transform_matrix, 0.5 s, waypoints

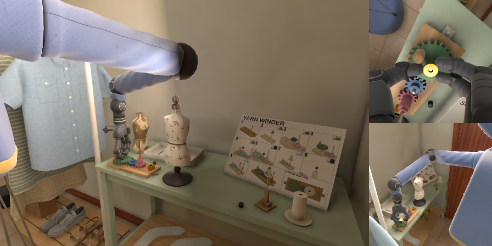R 607 198 53, 0 0 -100, 73 68 0, 21, tips 0 -24 159, 15 18 160, -15 21 160. Base. Camera 130 -736 469, 69 69 -24, 70 -71 -1
matrix: -0.682 0.731 0.001 0.607 0.731 0.682 0.004 0.198 0.002 0.003 -1.000 0.053; gripper: 0.021; thumb: 0.000 -0.024 0.159; index: 0.015 0.018 0.160; middle: -0.015 0.021 0.160
base: 0.000 0.000 0.000

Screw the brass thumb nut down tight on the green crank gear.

matrix: -0.985 -0.170 -0.002 0.609 -0.170 0.985 0.004 0.196 0.001 0.004 -1.000 0.053; gripper: 0.026; thumb: 0.000 -0.026 0.159; index: 0.015 0.024 0.160; middle: -0.015 0.024 0.160
base: 0.000 0.000 0.001
